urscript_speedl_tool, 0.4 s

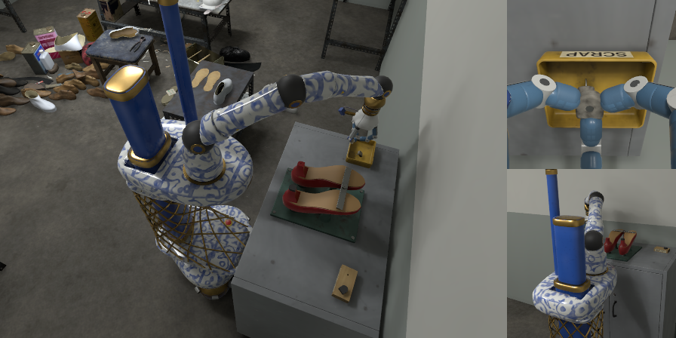R 421 903 815, -2 100 0, 76 1 64, 16, tips 0 -18 131, 13 8 131, -13 7 132. Base. Camera 986, 2 81 59, 100 -2 0

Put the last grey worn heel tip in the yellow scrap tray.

speedl(in_tool([-0.002, 0.008, 0.003, 0.00, 0.00, 0.00]), a=5)
rq_move(252)
set_thumb([0.000, 0.000, 0.000])
set_index([0.000, 0.000, 0.000])
set_middle([0.000, 0.000, 0.000])
set_base([0.000, 0.000, 0.000])
